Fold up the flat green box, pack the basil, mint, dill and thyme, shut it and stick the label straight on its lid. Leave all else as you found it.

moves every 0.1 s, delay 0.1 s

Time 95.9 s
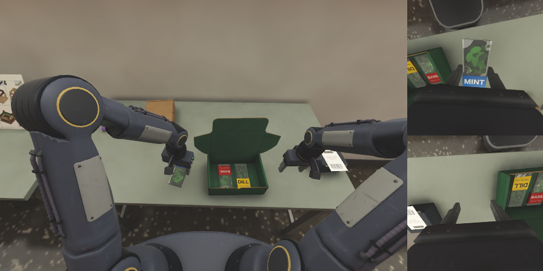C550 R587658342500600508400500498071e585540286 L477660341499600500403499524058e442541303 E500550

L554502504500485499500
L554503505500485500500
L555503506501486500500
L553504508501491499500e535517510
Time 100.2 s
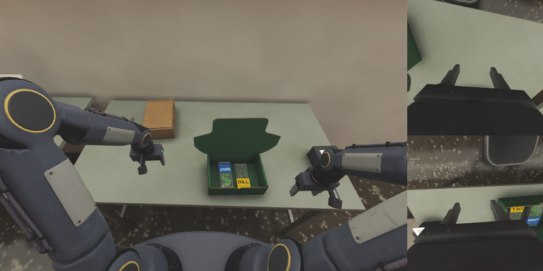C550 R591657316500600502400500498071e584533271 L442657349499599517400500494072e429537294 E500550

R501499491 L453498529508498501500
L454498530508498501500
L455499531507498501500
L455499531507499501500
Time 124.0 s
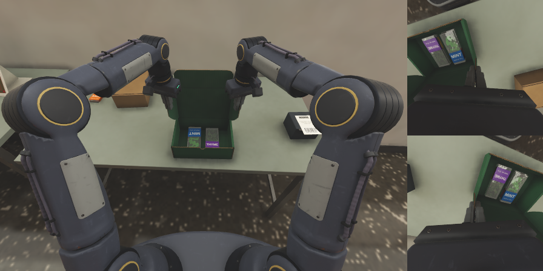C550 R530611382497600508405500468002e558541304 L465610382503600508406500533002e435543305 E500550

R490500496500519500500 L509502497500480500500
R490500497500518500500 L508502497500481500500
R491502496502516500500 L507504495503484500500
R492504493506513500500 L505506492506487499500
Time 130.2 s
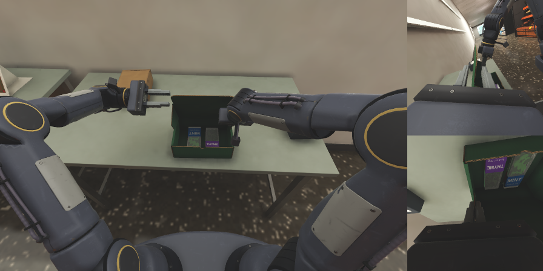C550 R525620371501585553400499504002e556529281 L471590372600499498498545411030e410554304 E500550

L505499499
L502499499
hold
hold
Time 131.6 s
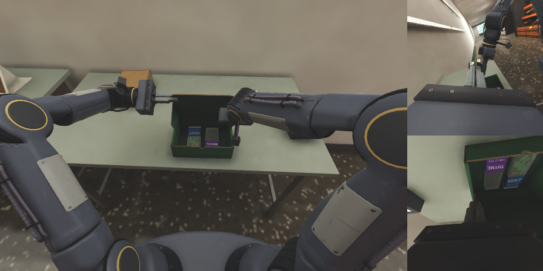C550 R525620371501585553400499504002e556529281 L476590372600500498498545411002e412553305 E500550

hold
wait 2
R500499499
R500498498
hold
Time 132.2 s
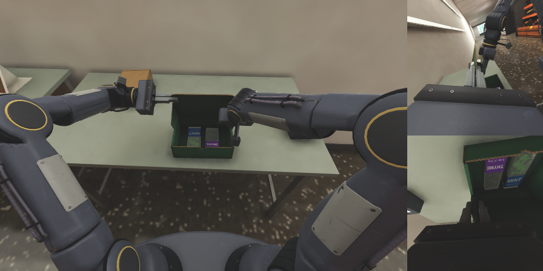C550 R525620371500585553400498504016e556529281 L476590372600500498498545411002e412553304 E500550

R500493495
R500480489
R501470484500500500540
R505467483500500500540
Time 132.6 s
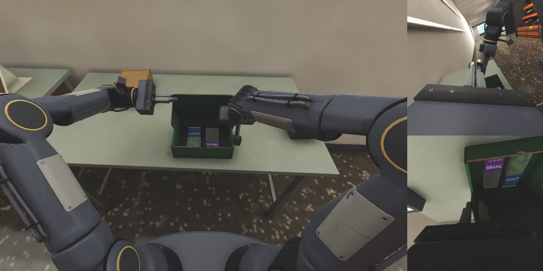C550 R525615368500585553400498503016e558528278 L476590372600500498498545411002e412553304 E500550

R510474485499498499540 L501501497503500500500
R514483489498493497540 L501503493511500500500
R517490493497489497536 L500506490517500499500
R521493494496487496500 L500508488520500499500
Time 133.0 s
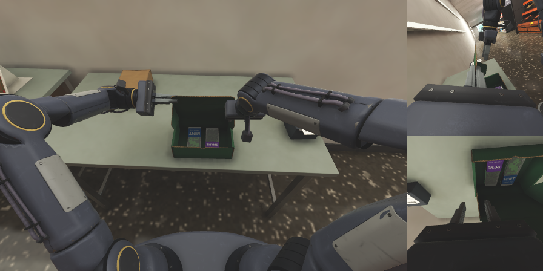C550 R529605363499586551400501497052e566527270 L476590371600500498498554416002e411552304 E500550

R522495495496487496500 L500508488520500499500
R522495495496487496500 L500509489520500499500
R522494495496487497500 L500509490520500499500
R523495494496487497500 L500510490521500499500
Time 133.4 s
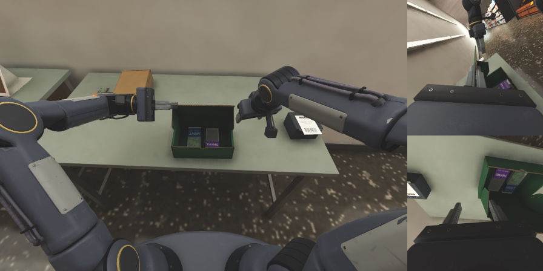C550 R538603361494589546403505478066e571528266 L476594366600500498499575433002e409552302 E500550

R520495494497487496500 L500509490521500499500
R516496495497487496500 L500510491521500499500
R510496495496488496500 L499510492521500499500
R507497496496487496500 L499511492521500499500
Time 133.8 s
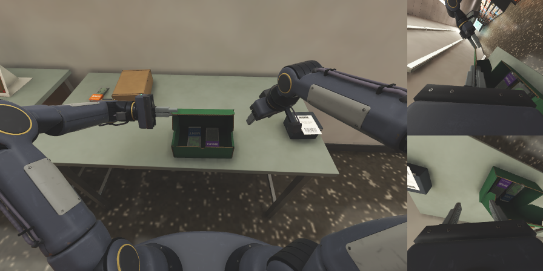C550 R545601359491591540409508460066e574528264 L476598363600500498499591458002e407552301 E500550

R504498497497487496500 L499511492520500499500
R502499496496487496500 L500511493521500499500
R500498496496488496500 L500511494521500499500
R499498497496488497500 L500511494520500499500
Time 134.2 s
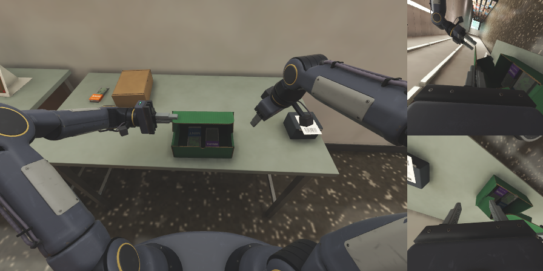C550 R547601358489594533418511443066e574528265 L476602360600500498499599485002e405554300 E500550

R499498497497487497500 L500511495520500499500
R499499497497487497500 L500511496520500499500
R498498497496487496500 L499511496520500499500
R497499497496487496500 L499511497520500499500
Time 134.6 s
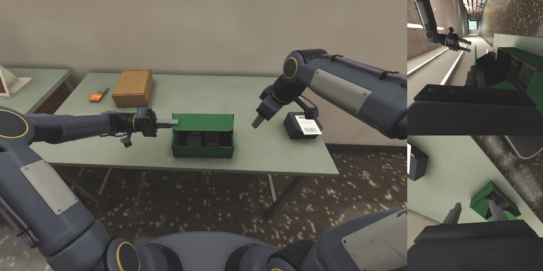C550 R546600357488596526431511429066e573529267 L476607358600500498500599514002e403556301 E500550

R497499497497487496500 L500511497521500499500
R497499497497488497500 L500511498520500499500
R496499497496488497500 L500510498520500499500
R495499498496487496500 L500510499520500499500
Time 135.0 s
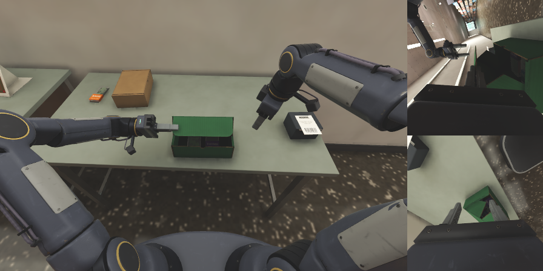C550 R545600356489597520444510418066e572529270 L476611357600500498500593538002e400559302 E500550

R493499498497487496500 L500510500520500499500
R489499498497487497500 L500510500520500499500
R485499499496488497500 L500510500520500499500
R479500501496488496500 L500509501520500499500
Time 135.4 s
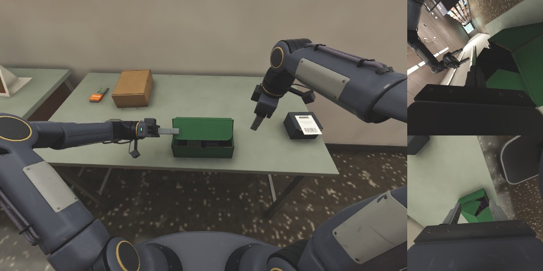C550 R541600356492599512463508407066e570529274 L476616357600501498501576565002e398563303 E500550

R474501501497487496500 L500506501514500499500
R473501502497487497500 L500501497499500499500
R472501502496487497500 L500496494486500500500
R472502502496488496500 L500493494481500500500
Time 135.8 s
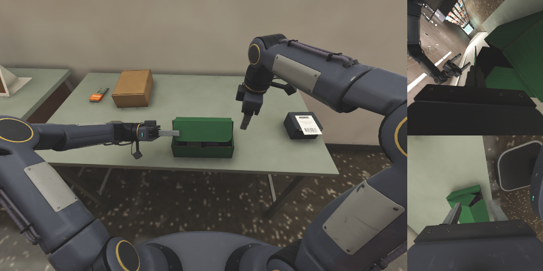C550 R531600357495600505481504402066e565530281 L476618357600500498501569572002e397566304 E500550

R471502502497488497500 L500492494480500500500
R469501502498490498500 L500492494480500500500
R466501501498494498500 L500492494480500500500
R464502500499497499500 L500492495481501500500
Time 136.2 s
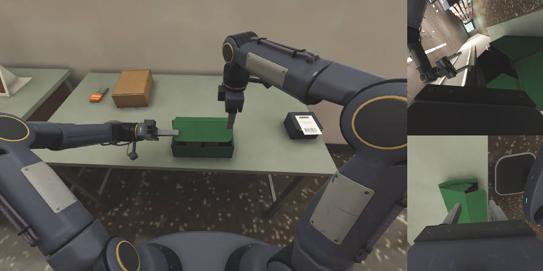C550 R518601358499600500497500400066e558532289 L476616355600501499500587549002e399562302 E500550

R462503500 L501492496480501500500e507493500
R463504500 L501492496480500500500e507493499
R467509500 L501493497484500500512e505494499
R477520501 L501496498491500499500
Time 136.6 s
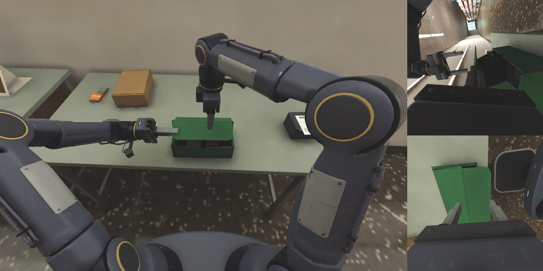C550 R502603358500600500499500400066e549535295 L476612354600501498500598522002e401558301 E500550

R488524502
R496517501
hold
hold
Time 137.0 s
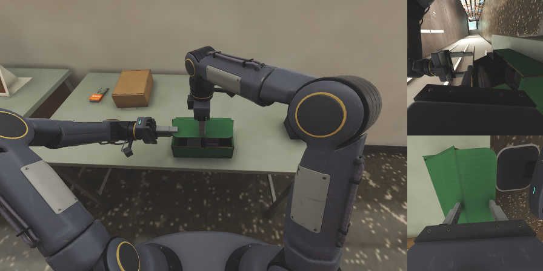C550 R497610359500600499499499400066e545537298 L476612354600500498501599517014e402557301 E500550

hold
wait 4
R502499499
R502498500
hold
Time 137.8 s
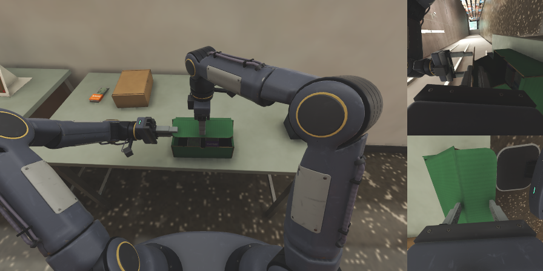C550 R497610359500600500499500400066e545537298 L476612354600499498501599517014e402558301 E500550

hold
hold
L500499499
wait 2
L496499499
L478500500500500501500
L462501502502500502540
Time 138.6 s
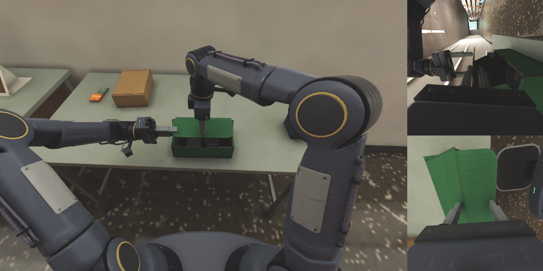C550 R497610359500600500499500400066e545537298 L475612354600499498501599517014e401557301 E500550

L466503503507503504540
L483504504511506507540
R501500499 L494505506514508509540
L496506506515508509540
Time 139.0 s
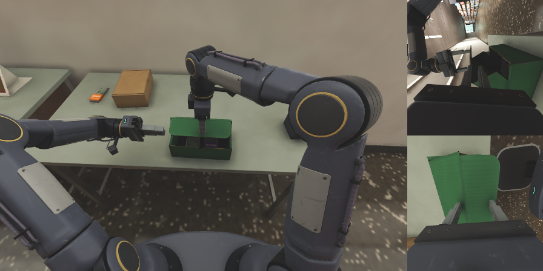C550 R497610359500600500499500400066e545537299 L463613355600506495496597526014e399558299 E500550

L496507506515508509540
L496506506515508508540
L496506507515508508540
L496507507515507509540
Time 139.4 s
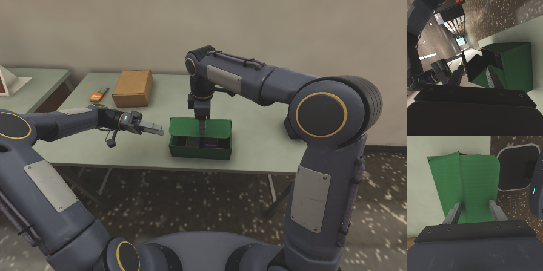C550 R497610359500600500499500400066e545537298 L460616358597521486488588547054e401559302 E500550

L496507506515507509534
L496506506515507509500
L497506506514508509500
L497506507514508509500
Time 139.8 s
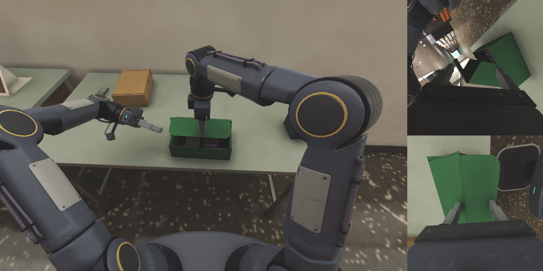C550 R497610359500600500498500400066e545537298 L458619361591536482484574566100e403559304 E500550

L499507507515507509500
L501506507515507509500
L504505507515508509500
L506506509515508509500
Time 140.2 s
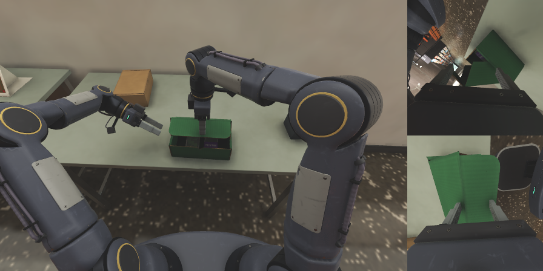C550 R497610359500600500498500400066e545537298 L457622365584552481484556581100e406558305 E500550

L507506509515507509500
L507505509515507508500
L508505509515508509500
L508506508515507509500
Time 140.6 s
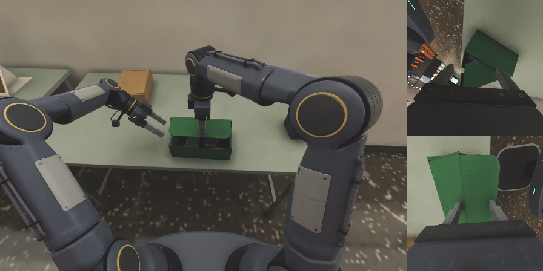C550 R497610359500600500498500400066e545537298 L460625369574565485488535593100e409556306 E500550

L509506508515507509500
L508505508515507509500
L507505507514508509500
L506506506514507508500
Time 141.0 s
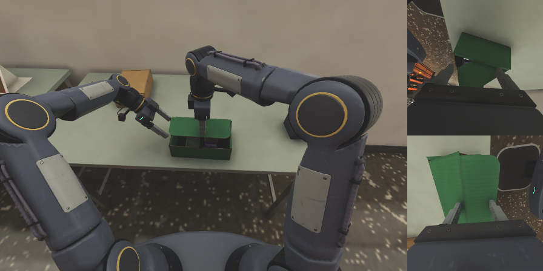C550 R497610359500600500498500400066e545537298 L463628373563577493496513599100e413553305 E500550

L507513504509504505500
L507519503
L506521501
L504517500500500500500
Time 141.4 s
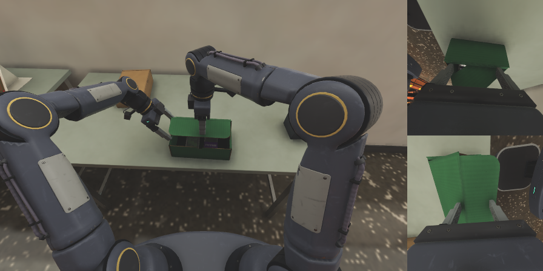C550 R497610359500600500498500400066e545537298 L465633375557582499502500600100e415552306 E500550

L502513499
hold
hold
hold
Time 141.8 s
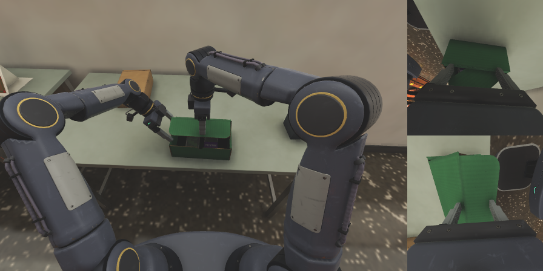C550 R497610359500600500499500400066e545537299 L466635376558582497502503600100e415554309 E500550

R497507501503503500500
R494514502507505500504
R495515505511504499500
R498511508513501499500
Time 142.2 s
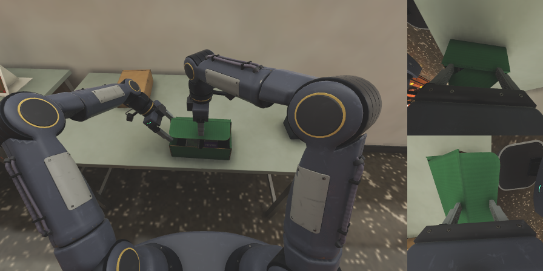C550 R496612360500600502496502400066e544537298 L466635376558581497502503600100e415554309 E500550

R500507510513500499500
R501506512512500500500
R502505514509500500497
R502505515504500500493
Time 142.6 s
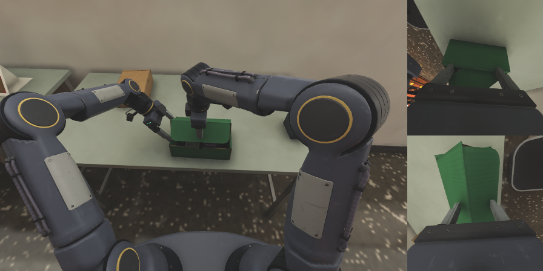C550 R495617364502598521494522403071e543535295 L466635376558581497502503600100e415554309 E500550

R502506514497500500500
R502507511492500501487
R501509505491500501500
R501510500492501501500
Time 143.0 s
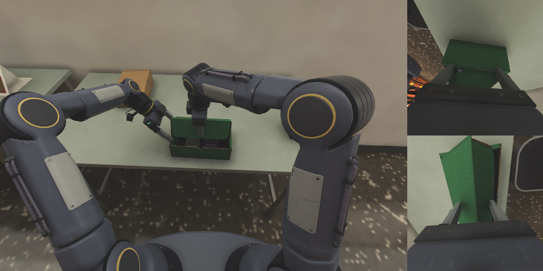C550 R496619369501598519494519402059e542538300 L466635376558581497502503600100e415554309 E500550

R501513496497501500500e495503503
R501514494502500499497
R501515492504499499496
R501514493504500500503 L502511499
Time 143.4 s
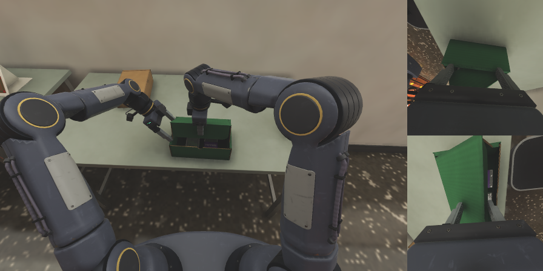C550 R496623369501599516493516401057e541539301 L466635376558582497502502600100e415554309 E500550

R501498501499500500500 L501499500500500500500
hold
hold
R501500497
